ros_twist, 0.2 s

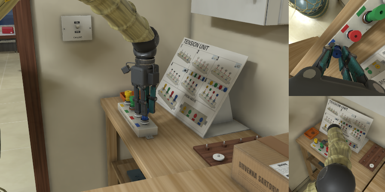R 654 144 49, 0 0 -100, 66 75 0, 24. Camera 700 -866 443, -5 94 -33, 100 5 0

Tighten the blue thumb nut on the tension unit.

twist: {linear: {x: 0.000, y: 0.000, z: 0.000}, angular: {x: 0.01, y: 0.00, z: -1.98}}
gripper: {position: 0.000}
